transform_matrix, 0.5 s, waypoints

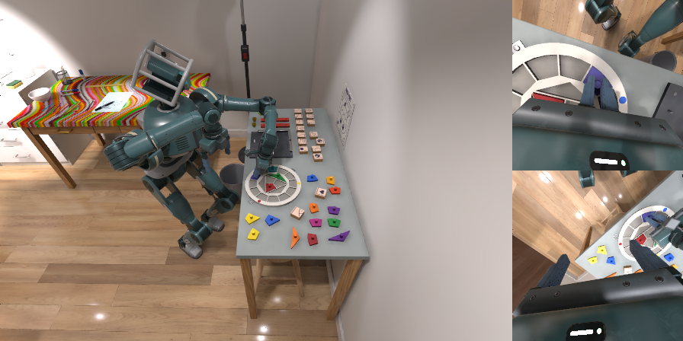R 398 -124 282, 0 0 -100, 0 100 0, 110. L 422 90 34, -28 -20 -94, -57 82 0, 12. Base. Camera 953 -677 967, -41 59 -70, 85 53 -4
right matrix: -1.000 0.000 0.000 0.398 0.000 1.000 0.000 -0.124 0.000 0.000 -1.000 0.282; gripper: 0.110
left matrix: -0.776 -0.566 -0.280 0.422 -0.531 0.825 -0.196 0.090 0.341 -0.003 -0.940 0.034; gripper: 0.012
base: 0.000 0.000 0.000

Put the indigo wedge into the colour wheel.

right matrix: -1.000 0.000 0.000 0.398 0.000 1.000 0.000 -0.123 0.000 0.000 -1.000 0.282
left matrix: -0.776 -0.566 -0.278 0.422 -0.531 0.824 -0.198 0.090 0.341 -0.006 -0.940 0.033; gripper: 0.028
